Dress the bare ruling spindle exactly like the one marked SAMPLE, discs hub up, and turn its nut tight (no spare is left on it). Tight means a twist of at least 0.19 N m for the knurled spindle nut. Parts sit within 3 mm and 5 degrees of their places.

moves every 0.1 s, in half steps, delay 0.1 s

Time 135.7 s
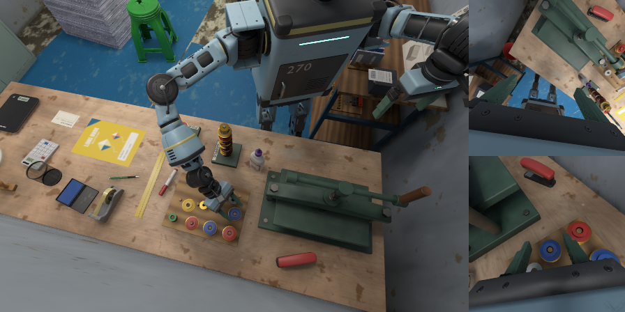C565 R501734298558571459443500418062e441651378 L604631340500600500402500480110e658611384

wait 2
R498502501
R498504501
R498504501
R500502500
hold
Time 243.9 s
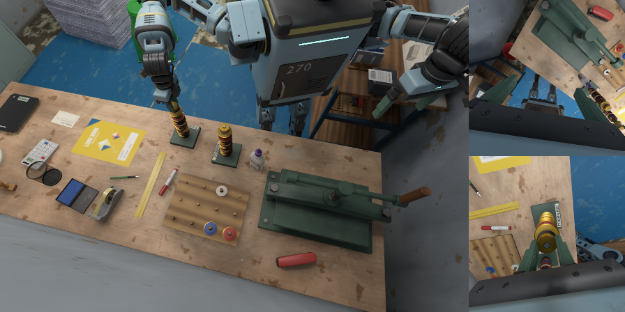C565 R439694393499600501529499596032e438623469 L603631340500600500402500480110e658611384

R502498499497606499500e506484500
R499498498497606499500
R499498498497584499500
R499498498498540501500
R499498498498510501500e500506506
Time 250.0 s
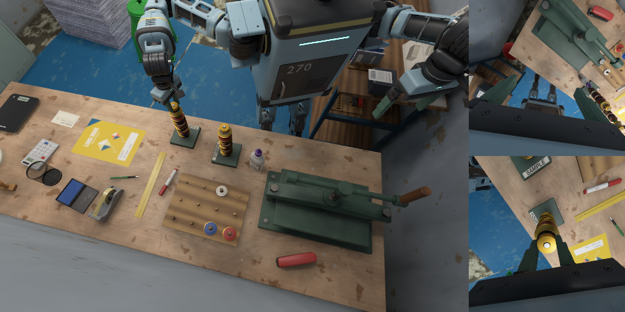C565 R439693393500600500436500423032e435634471 L604631340500600500402500480110e658611384

R500500500499606498500e503492503
R500500500499606498500
R500500500499606498500e503490503
R500500500499606498500
R500500500499606498500e503488503
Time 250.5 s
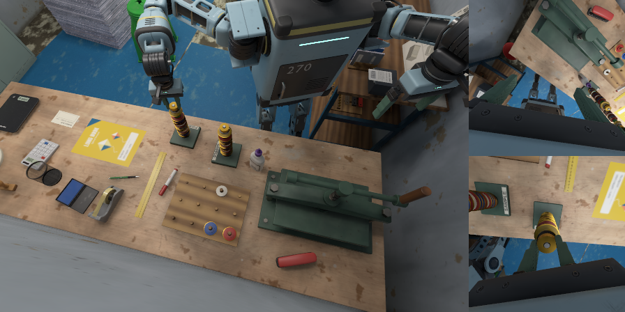C565 R439694393500600500400500501032e436631470 L604631340500600500402500480110e658611384

R500500500497604499500
R500500500497604499500e503488501
R500500500499606498500
R500500500499606498500e504488500
R500500500499604498500
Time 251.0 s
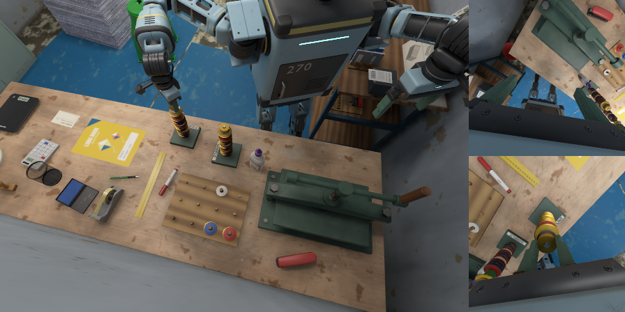C565 R439694393500600500445500584032e437627470 L604631340500600500402500480110e658611384

R502500499499604498500e504486500
R502500499499606498500
R502500499499606498500e504486499
R502498499497606499500
R500498500497604499500e506484500
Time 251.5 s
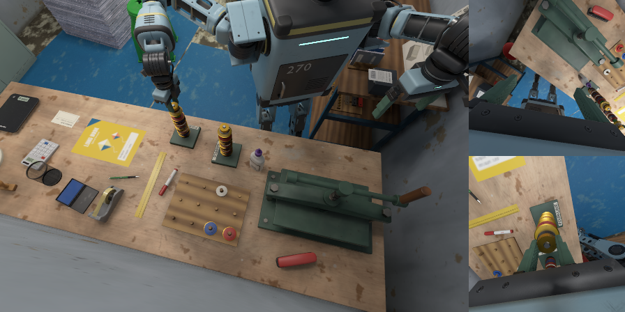C565 R439694393500600500539500592032e438623469 L603631340500600500402500480110e658611384

R500498500497604499500
R499498498498598501500e503486497
R501498497498562501500
R499498498498524501500
hold
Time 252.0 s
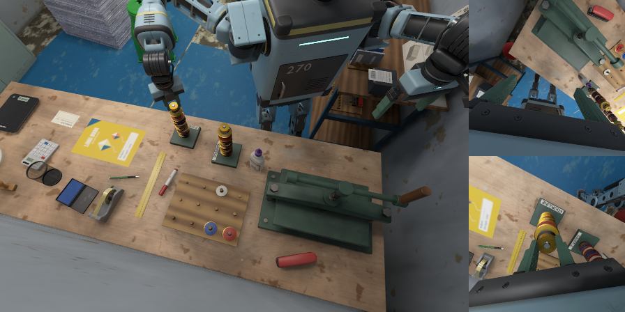C565 R439694393500600500592500540032e439619468 L604631340500600500402500480110e658611384

R499498498498500501490
R499498498498500501514
hold
hold
hold
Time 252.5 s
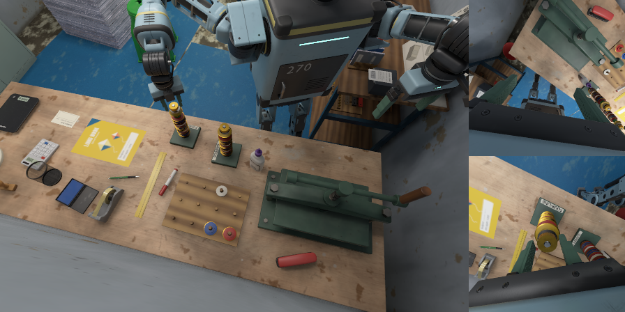C565 R439694393500600500592500539046e439618468 L604631340500600500402500480110e658611384

R501500502500492500500
R501500502500456500500
R500502500500416500500e495518504
R500502500500398500500
R500500500500396500500e494522502
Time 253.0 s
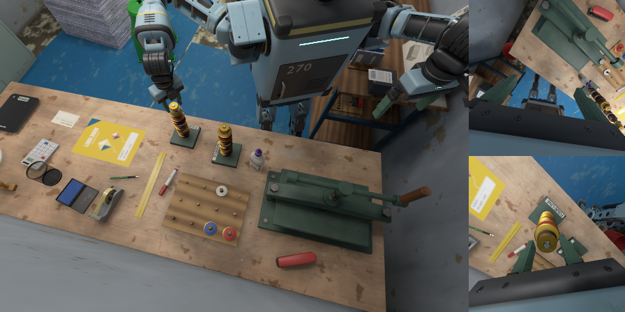C565 R439694393500600499568500573046e439620469 L604631340500600500402500480110e658611384

R500500500501396502500
R500500500501394502500e494518502
R500500500500394500500
R500500500500394500500e497520503
R500500500500396500500
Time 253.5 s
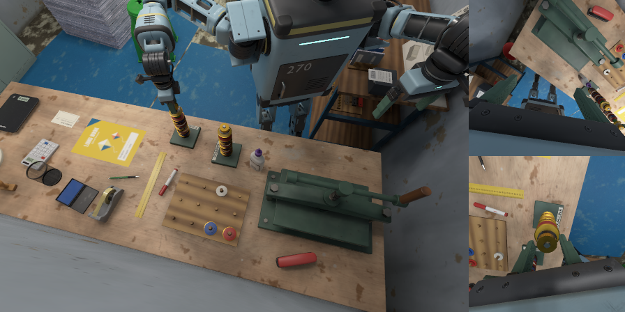C565 R439694393500600500477500597046e437625470 L604631340500600500402500480110e658611384

R502500499500396500500
R502500499498394501500e497516503
R500500500498394501500
R498500501501396502500e496518501
R500500500501396502500
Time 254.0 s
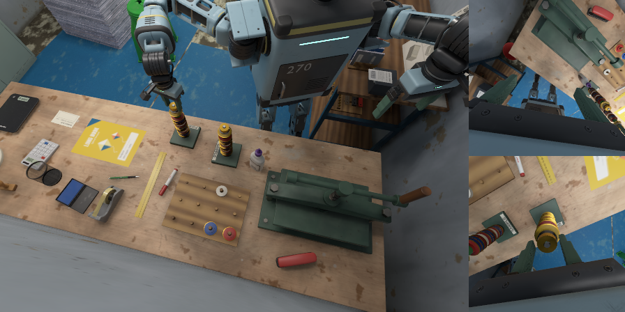C565 R439694393500600500406501535046e436629471 L604631341500600500402500480110e658611384

R502500499500394500500
R500500500500394500500e497516503
R501500502500396500500
R500500500500396500500
R500502500500394500500e498514501
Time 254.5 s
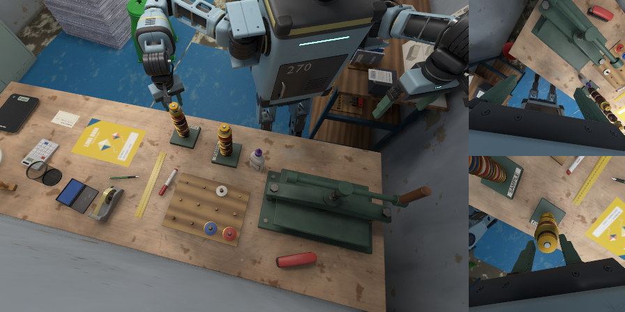C565 R439694393500600500419500442046e436633471 L604631341500600500402500480110e658611384

R500502500500394500500
R500500500500396500500e498514501
R500500500498396501500
R500500500498394501500e498514501
R500500500501394502500
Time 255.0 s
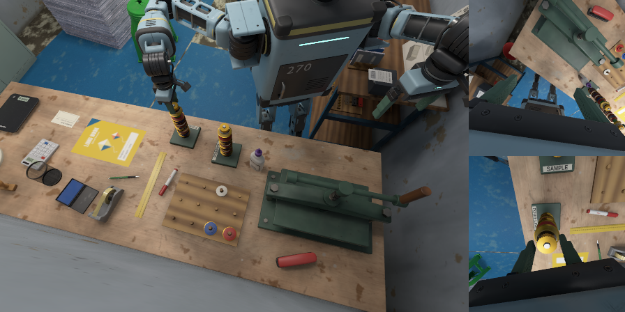C565 R439694393500600500503500400046e435636471 L604631340500600500402500480110e658611384

R500500500501394502500e497512499
R500500500500394500500
R500500500500396500500
R500500500500404500500e498510501
R500500500500438500500
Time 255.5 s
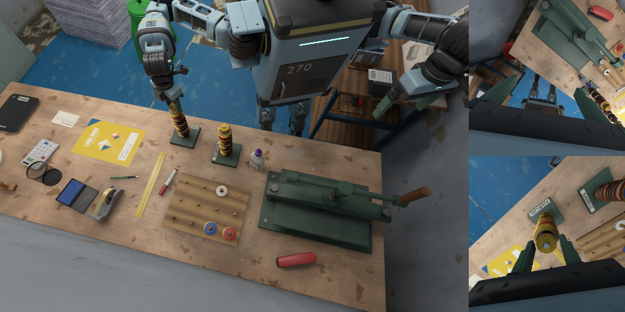C565 R439694393500600500584500446046e435639471 L604631340500600500402500480110e658611384

hold
R500500500
R500500500500500500478
hold
hold
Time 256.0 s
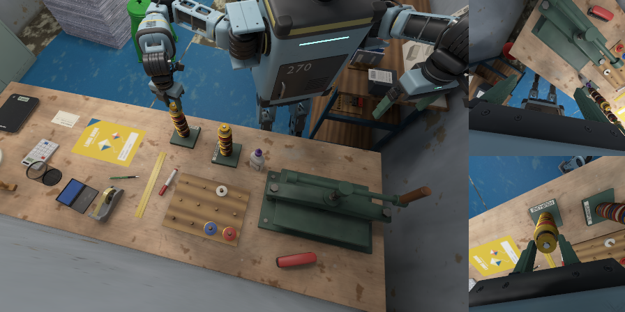C565 R439694393500600500593500463035e435640471 L604631340500600500402500480110e658611384

hold
R500500500500508500500
R500500500500544500500
R500500500500582500500e500494500
R500500500500600500500
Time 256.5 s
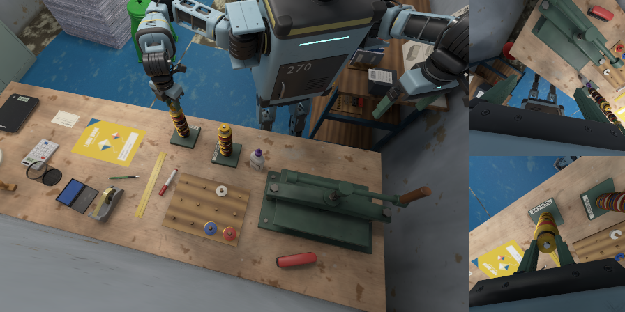C565 R439694393500600500583500444032e435639471 L604631340500600500402500480110e658611384

R500500500500604500500e500492500
R500500500502606499500
R500500500501606497500e502492499
R500500500499606498500
R500500500499606498500e502492499
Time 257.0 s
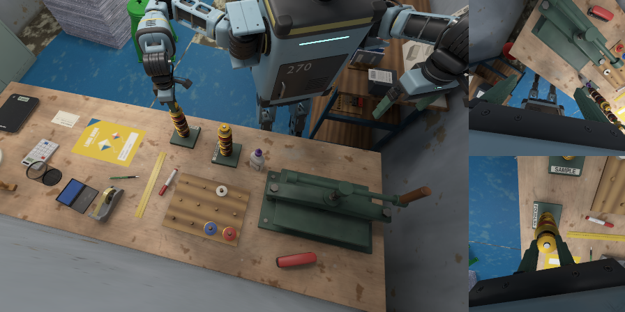C565 R439694393500600500490500400032e435636471 L604631340500600500402500480110e658611384

R500500500499606498500
R500500500499606498500e502490499
R500500500499606498500
R500500500499606498500e503492501
R500500500499606498500
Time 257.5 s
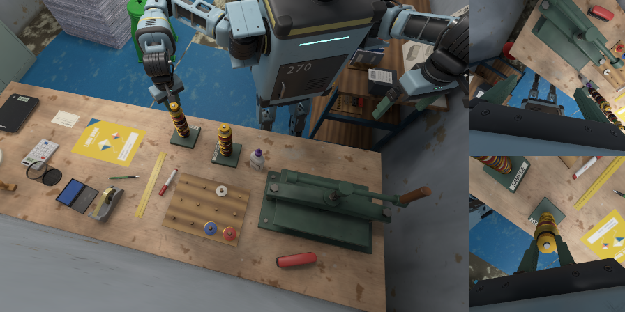C565 R439694393500600500417500445032e436633471 L604631340500600500402500480110e658611384

R500500500499604498500e503490501
R500500500499604498500
R500500500499606498500e503490503
R500500500499606498500
R500500500499606498500e503488501
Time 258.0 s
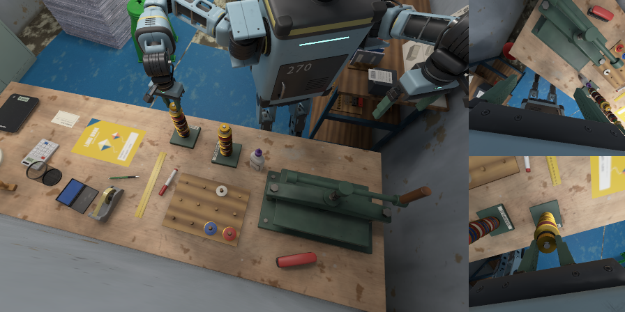C565 R439694393500600500408500539032e436630470 L604631340500600500402500480110e658611384

R500500500497604499500
R500498500497606499500e505488502
R500498500497606499500
R500498500497606499500e504488500
R500498500497604499500
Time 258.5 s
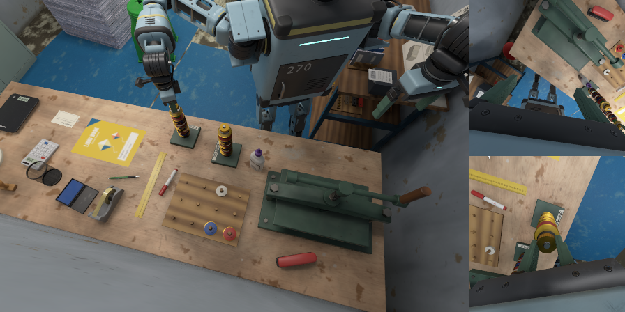C565 R439694393500600500481499598032e437626470 L604631340500600500402500480110e658611384

R500498500497604499500e504486500
R500498500497606499500
R500498500497606499500e504486500
R500498500497606499500
R499498498498598501500e506486500
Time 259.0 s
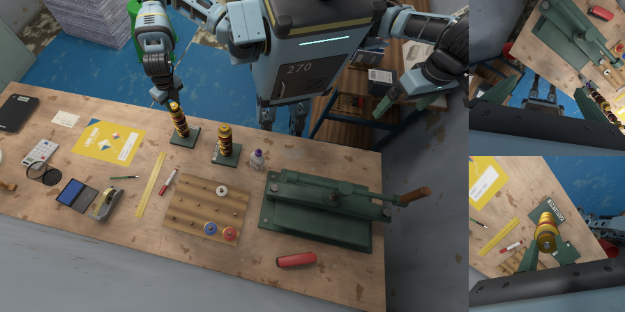C565 R439694393500600501571500571032e438621469 L604631340500600500402500480110e658611384

R499498498498562501500
hold
hold
hold
R499498498498500501514
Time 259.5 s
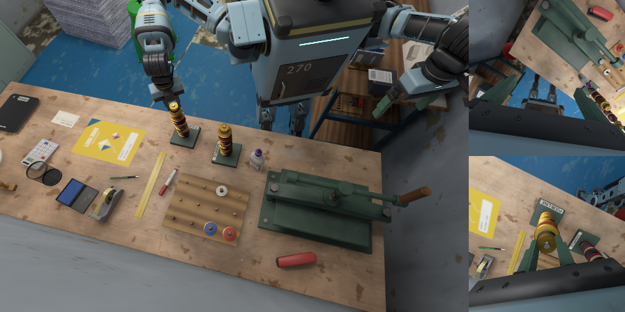C565 R439694393500600501592500540032e438619468 L604631341500600500402500480110e658611384

hold
hold
hold
R501500502500492500500
R501500502500456500500
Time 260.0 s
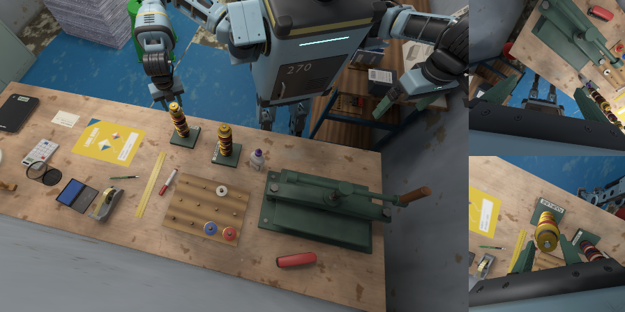C565 R439694393500600500591500540046e439619468 L604631340500600500402500480110e658611384

R500500500500418500500
R500502500500398500500e493522505
R500502500500394500500
R500500500501394502500
R500500500501396502500e497518503
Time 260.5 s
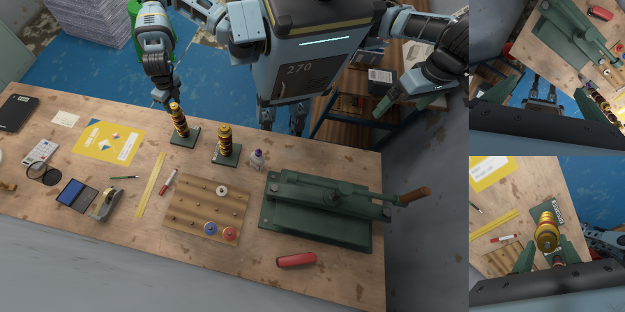C565 R439694393500600500534500594046e438623470 L604631340500600500402500480110e658611384

R502500499500396500500
R502500499500394500500e498520505
R501500502500394500500
R500500500500394500500
R500500500498396501500e495518504
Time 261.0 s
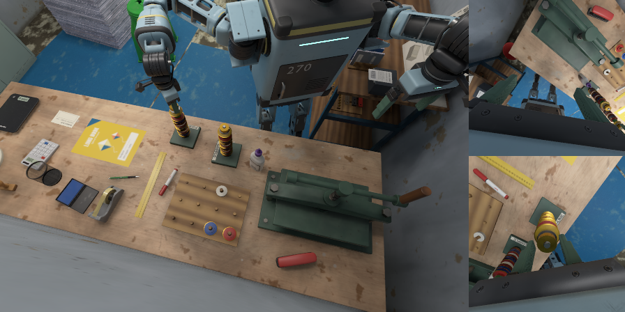C565 R439694393500600500441500581046e437627470 L604631340500600500402500480110e658611384

R500500500498396501500
R500500500500396500500e496516501
R500502500501394502500
R500500500501394502500e498514501
R500498500500394500500
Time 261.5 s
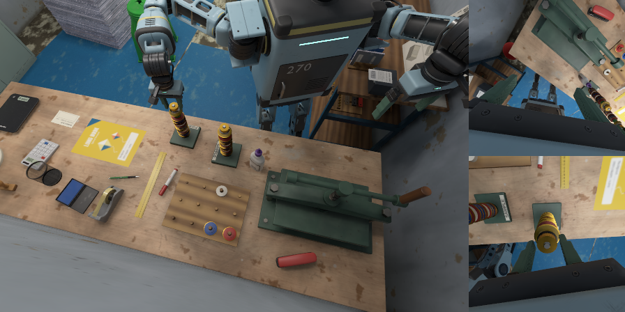C565 R439694393500600500400500496046e436631470 L604631340500600500402500480110e658611384

R500500500500394500500e498514501
R501502502500396500500
R500500500500396500500e499514503
R500500500500394500500
R500500500500394500500e496514501
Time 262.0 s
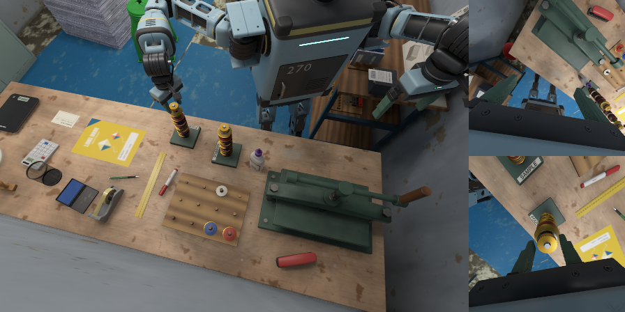C565 R439694393500600500448500415046e436635471 L604631340500600500402500480110e658611384

R500500500500396500500
R500500500498396501500
R500500500500402500500e498512501
R500500500500438500500
R500500500500476500500
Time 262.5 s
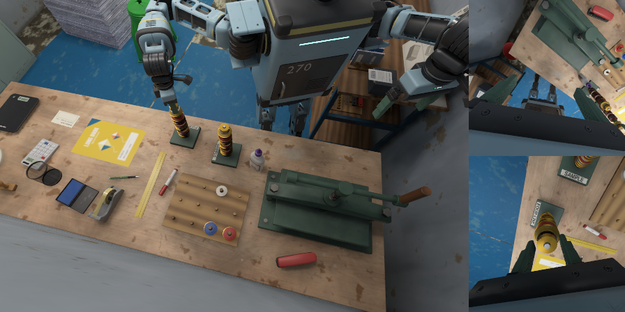C565 R439694393500600500539500408046e435638471 L604631340500600500402500480110e658611384

hold
R500500500500500500478
hold
hold
hold
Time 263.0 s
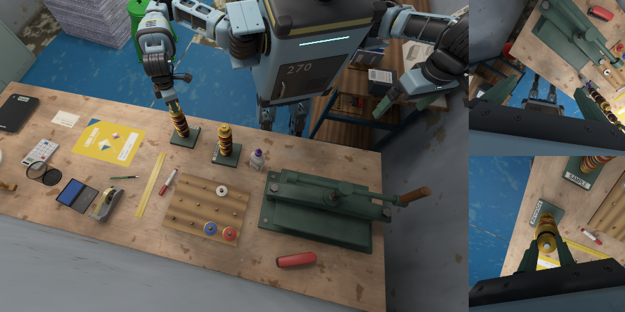C565 R439694393500600500541500409032e435638471 L604631340500600500402500480110e658611384

R500500500500508500500
R500500500500546500500
R500500500500584500500e500492500
R500500500500602500500
R500500500500606500500e502490499
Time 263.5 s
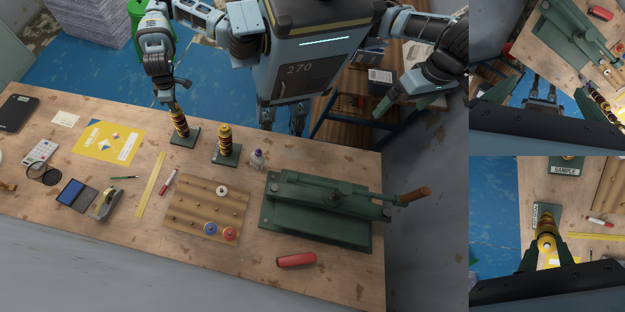C565 R439694393500600500500500400032e435637471 L604631340500600500402500480110e658611384

R500500500502608499500
R500500500501608497500e502490499
R500500500499606498500
R501500502499606498500e502490499
R501500502501608497500
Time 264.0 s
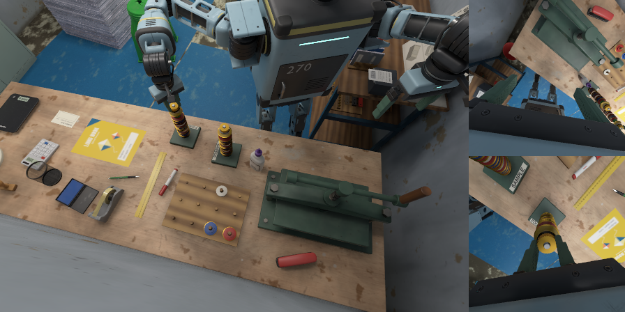C565 R439694393500600500416500446032e436634471 L604631340500600500402500480110e658611384

R501500502501608497500e502490499
R501500502499606498500
R501500502499606498500e502490499
R501500502499608498500
R501500502499604498500e502490499
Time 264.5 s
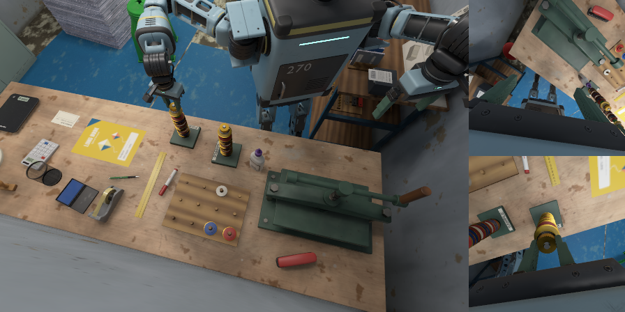C565 R439694393499600500409500541032e436630471 L604631340500600500402500480110e658611384

R503500501499580498500
R503500501499556498500
R503500501499546498500
R503498501499542498500
R502498499499542498500e503500501
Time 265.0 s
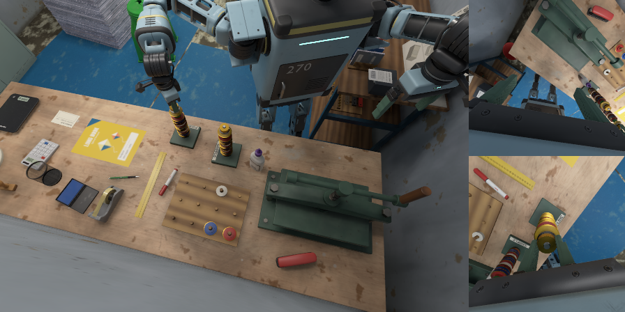C565 R439694393499600500451499587032e437627470 L603631340500600500402500480110e658611384

R502498499499542498500
R502498499499544498500
R502498499497544499500
R502498499497544499500
R502498499497542499500e501502504
